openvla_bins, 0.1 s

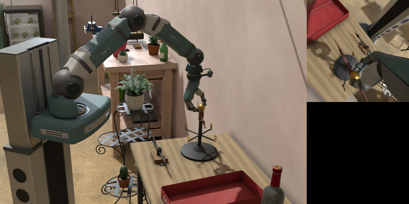R 215 21 1692, 56 66 50, -75 66 -4, 22, tips 15 27 124, 23 63 125, 5 65 125. Base. Camera 897, 0 -93 -38

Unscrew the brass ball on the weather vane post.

128 128 128 128 129 129 18 128 124 130 128 130 129 128 130 130 128 128 128
